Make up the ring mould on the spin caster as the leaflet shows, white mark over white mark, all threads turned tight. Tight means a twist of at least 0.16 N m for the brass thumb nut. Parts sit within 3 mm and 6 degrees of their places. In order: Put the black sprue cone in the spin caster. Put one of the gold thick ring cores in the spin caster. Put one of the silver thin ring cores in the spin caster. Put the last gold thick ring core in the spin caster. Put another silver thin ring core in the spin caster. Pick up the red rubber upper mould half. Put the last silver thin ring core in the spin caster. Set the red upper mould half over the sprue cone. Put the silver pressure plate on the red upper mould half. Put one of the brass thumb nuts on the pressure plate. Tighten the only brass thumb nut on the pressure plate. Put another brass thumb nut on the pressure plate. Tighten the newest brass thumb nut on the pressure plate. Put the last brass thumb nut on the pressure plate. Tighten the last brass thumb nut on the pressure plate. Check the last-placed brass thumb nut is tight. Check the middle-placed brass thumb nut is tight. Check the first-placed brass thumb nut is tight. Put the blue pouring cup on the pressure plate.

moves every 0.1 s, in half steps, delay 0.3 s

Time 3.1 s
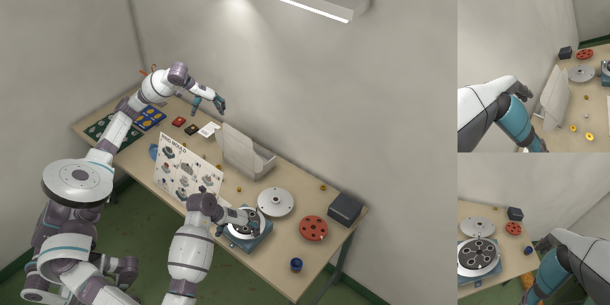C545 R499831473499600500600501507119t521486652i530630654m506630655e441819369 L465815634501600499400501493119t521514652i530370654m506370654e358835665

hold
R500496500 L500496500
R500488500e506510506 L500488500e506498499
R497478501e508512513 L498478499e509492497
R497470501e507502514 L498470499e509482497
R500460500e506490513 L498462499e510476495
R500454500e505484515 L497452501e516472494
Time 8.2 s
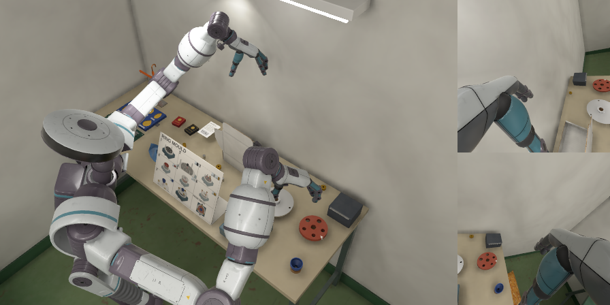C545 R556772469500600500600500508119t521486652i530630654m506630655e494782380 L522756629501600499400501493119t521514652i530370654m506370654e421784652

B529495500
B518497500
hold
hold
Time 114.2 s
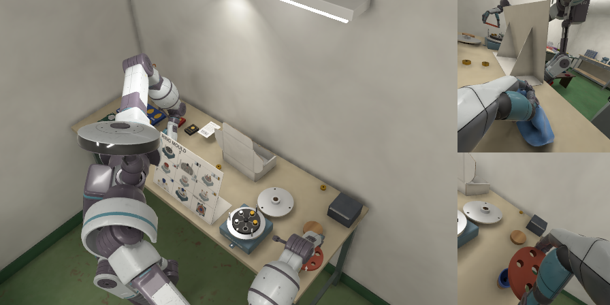C545 R568863466500600500565500576119t522488652i530629654m506628655e484824358 L391897651435566463450500587000t544404617i540364650m507450580e387765658

L500504500
hold
L498504501
hold
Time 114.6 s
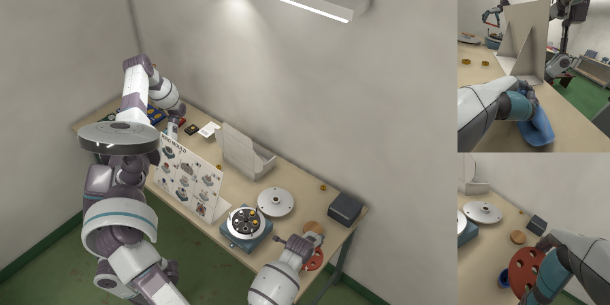C545 R568863466500600500565500576119t522488652i530629654m506628655e484824358 L391898651435566463450500587000t544404617i540364650m507450580e387766658

L500502500
L500502500
Rt498508501 L500504500
hold
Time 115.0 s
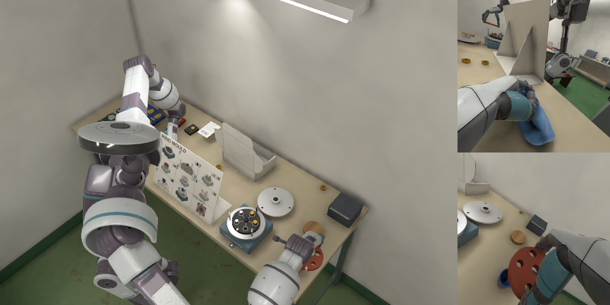C545 R568863466500600500565500576119t522488652i530629654m506628655e484824358 L391898651435566462450500587000t544404617i540364650m507450580e387766658

hold
hold
L501500502i499500500
L503502503
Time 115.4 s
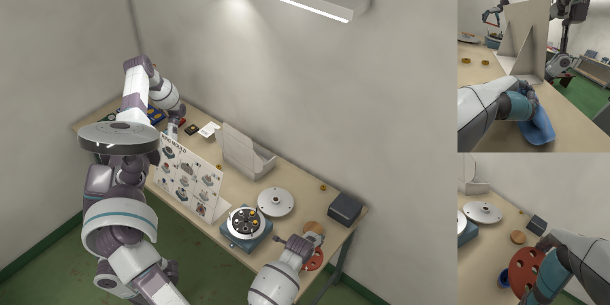C545 R568863466500600500565500576119t521489652i530629654m506628655e484824358 L391899651435566462450501587000t544404617i541364649m507450580e387767658

L504502505
L504500505
L504500505i498501501
L505502505
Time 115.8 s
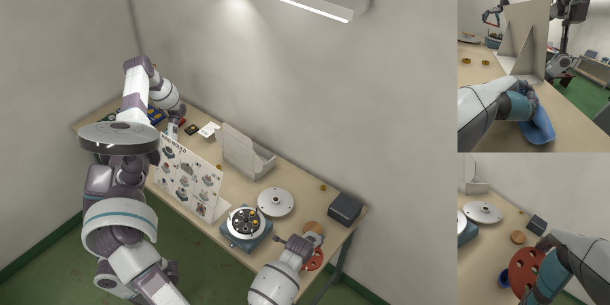C545 R568863466500600500565500576119t521489652i530629654m506628655e484824358 L391899651435566462450501587000t544404617i541364649m507450580e387767658

L505502505
L503500503
hold
Li498501500
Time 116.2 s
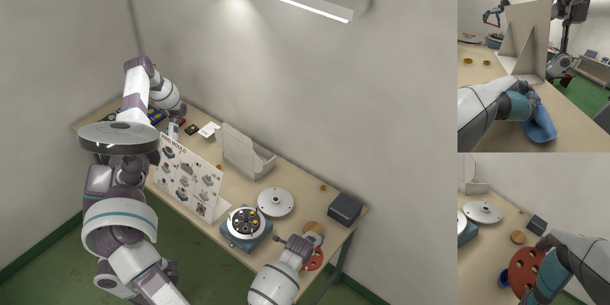C545 R568863466500600500565500576119t521489652i530629654m506628655e484824358 L392899652435566462450501587000t544404617i541363650m507450580e388768658

hold
hold
L501502504
L504502505
L506502507
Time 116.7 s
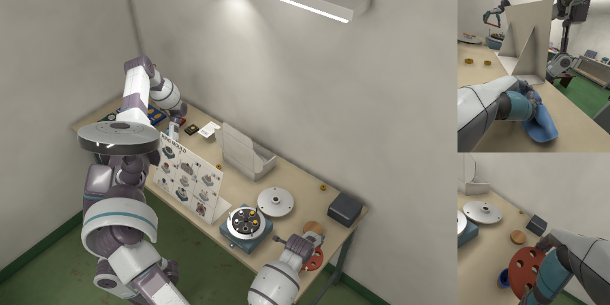C545 R568863466500600500565500576119t521489652i530629654m506628655e484824358 L393899653435566462451501587000t544404617i540364649m507450580e388768658

L504502507
L504502507i499502501
L504502505
L505502505
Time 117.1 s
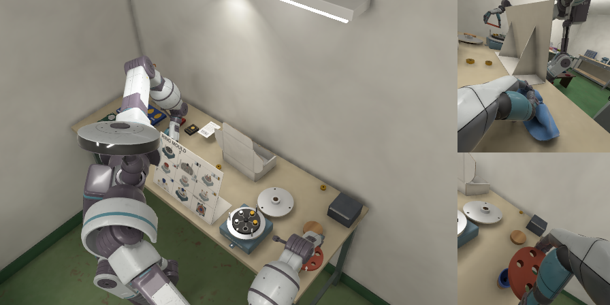C545 R568863466500600500565500576119t521489652i530629654m506628655e484824358 L394899654435566462451501587000t544404617i540363649m507450580e388768658

L505500505
L504500505
L504502505i498501500
L505502505
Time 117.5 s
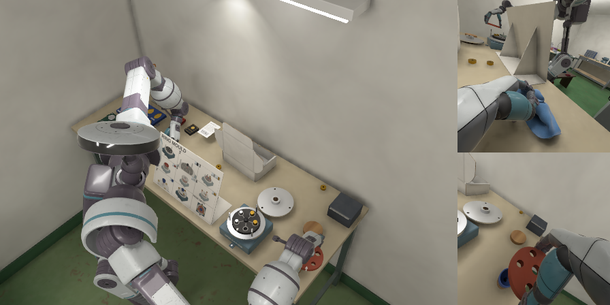C545 R568863466500600500565500576119t521489652i530629654m506628655e484824358 L395899655435566462451501587000t544404617i540364650m507450580e388769658

L506502507
L504502507
L504500505
L504500505
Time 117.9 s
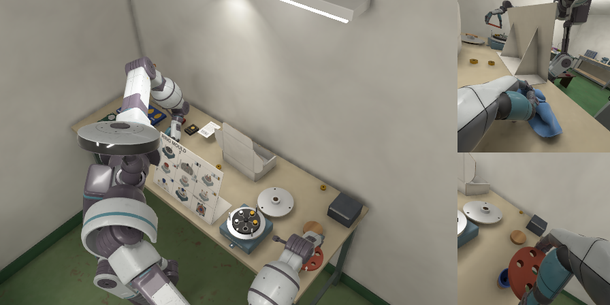C545 R568863466500600500565500576119t521489652i530629654m506628655e484824358 L396899656435566462451501587000t544404617i540364650m507450580e389770658

L504502507i498500501
L503502503
hold
Li498500500
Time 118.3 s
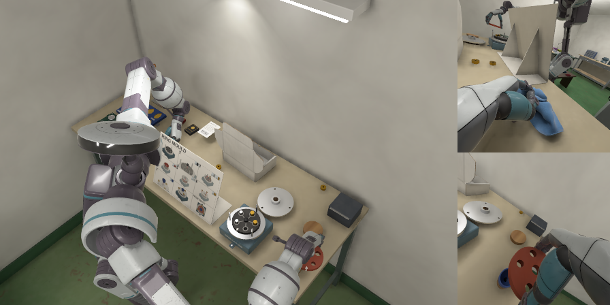C545 R568863466500600500565500576119t521489652i530629654m506628655e484824358 L396899657435566462451501587000t544404617i540364650m507450580e389771658

Li498501500
L501502502
L503502503i499500500
L506500507i498501500
L507500509
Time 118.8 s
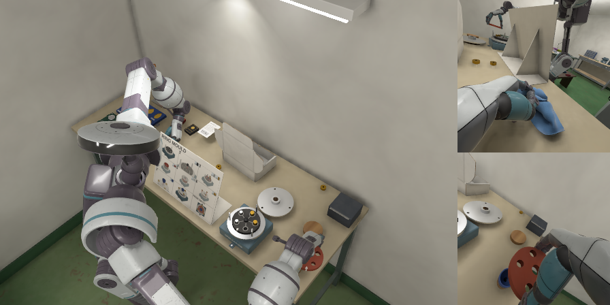C545 R568863466500600500565500576119t521489652i530629654m506628655e484824358 L397899657435566462451501587000t544404617i540364650m507450580e389771658

L507502509
L507502509i499501500
L507502509
L506502507
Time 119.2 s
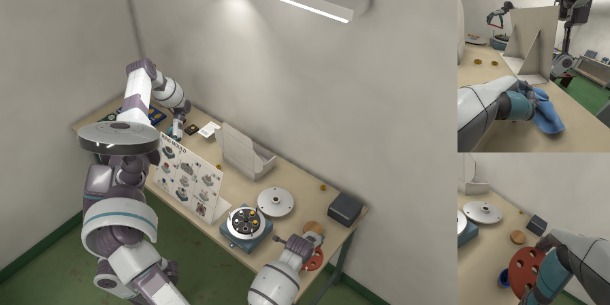C545 R568863466500600500565500576119t521489652i530629654m506628655e484824358 L398899659435566462450501587000t544404617i540364649m507450580e389772658

L506502507
L507500509i499501501
L507500509
L507502509
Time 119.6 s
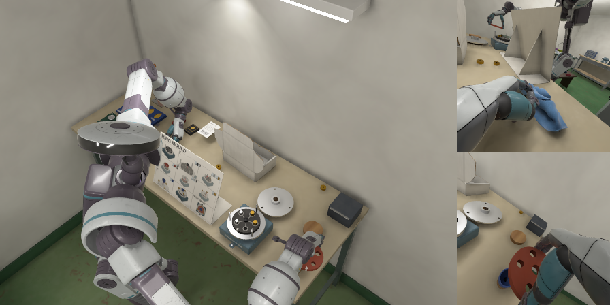C545 R568863466500600500565500576119t521489652i530629654m506628655e484824358 L399899661435566462450501587000t544404617i540364649m507450580e390773658

L507502509
L507500509
L507500509
L507502509
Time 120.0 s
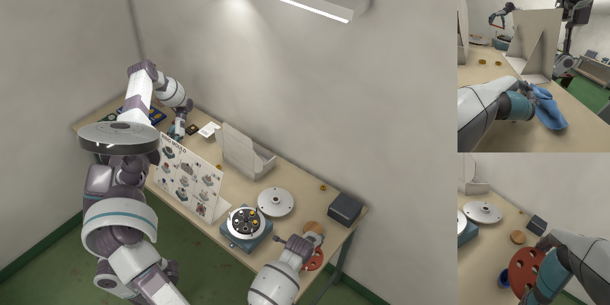C545 R568863466500600500565500576119t521489652i530629654m506628655e484824358 L401899663435566462450501587000t544404617i540364650m507450580e391774658

L507502509
L506502507
L506502507
L506502507
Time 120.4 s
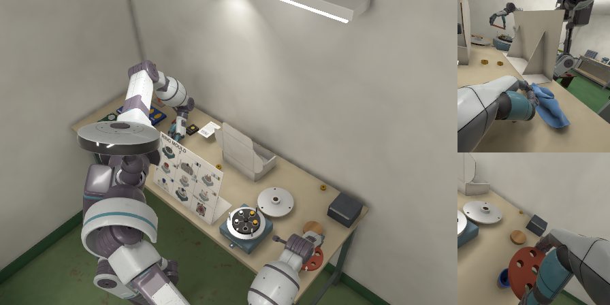C545 R568863466500600500565500576119t521489652i530629654m506628655e484824358 L402899664435566462450501587000t544404617i540364650m507450580e391776658

L507500509
L505500509
L505502509
L506502507
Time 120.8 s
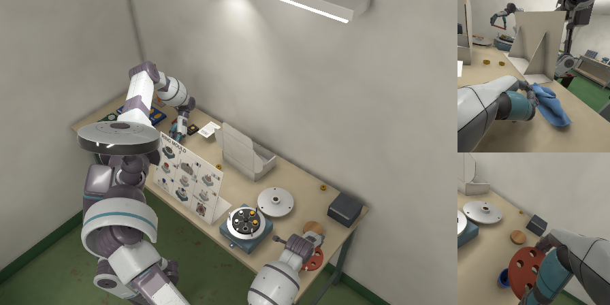C545 R568863466500600500565500576119t521489652i530629654m506628655e484824358 L404899666435566462451501587000t544404617i540364650m507450580e392777658

L507500509
L507500509
L506502507
L503502503
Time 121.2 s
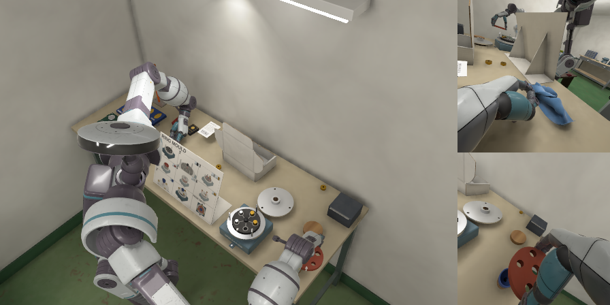C545 R568863466500600500565500576119t521489652i530629654m506628655e484824358 L405899667435566462451501587000t544404617i540364650m507450580e393778658

Li499500500
hold
hold
L504502505
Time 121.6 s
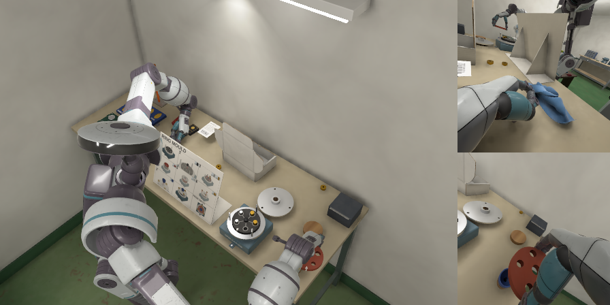C545 R568863466500600500565500576119t521489652i530629654m506628655e484824358 L406899668435566462450501587000t544404617i540364650m507450580e393779658

L507502509i499501500
L508502508
L507500509
L507500509
L507500509
L507502509
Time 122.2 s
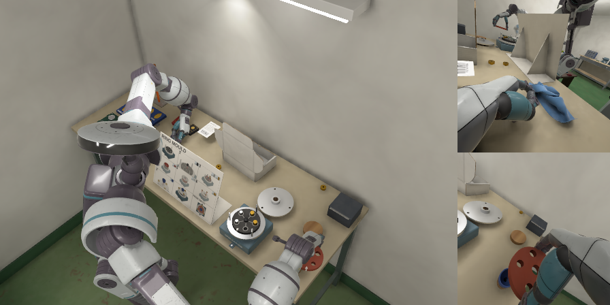C545 R568863466500600500565500576119t521489652i530629654m506628655e484824358 L407899670435566462450501587000t544404617i540364649m507450580e394780658

L507502509
L507502509
L507500509
L507500509
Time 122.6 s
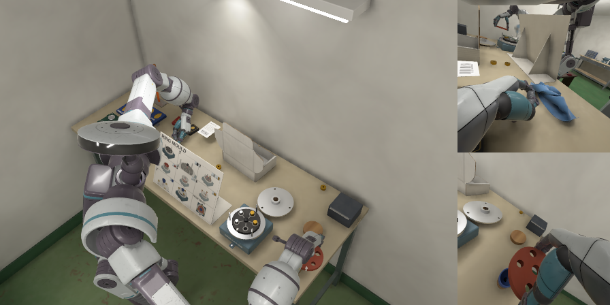C545 R568863466500600500565500576119t521489652i530629654m506628655e484824358 L409899671435566462450501587000t544404617i540364649m507450580e395782658

L507502509
L508502508
L508500508
L507500509
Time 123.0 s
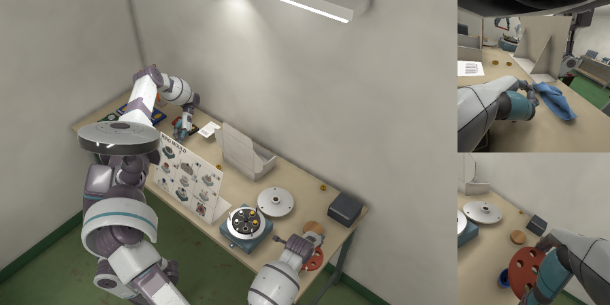C545 R568863466500600500565500576119t521489652i530629654m506628655e484824358 L410899673435566462450501587000t544404617i540364649m507450580e396784658

L506502507
L507502509
L507500509
L504498505
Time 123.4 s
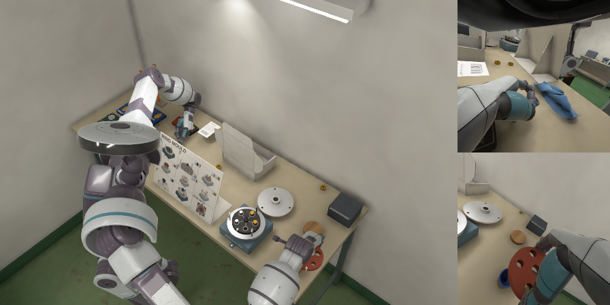C545 R568863466500600500565500576119t521489652i530629654m506628655e484824358 L412899675435566462450501587000t544404617i540364649m507450580e397785658

L501494502
L500486500i499500501
L499476498
L499468498i501500500
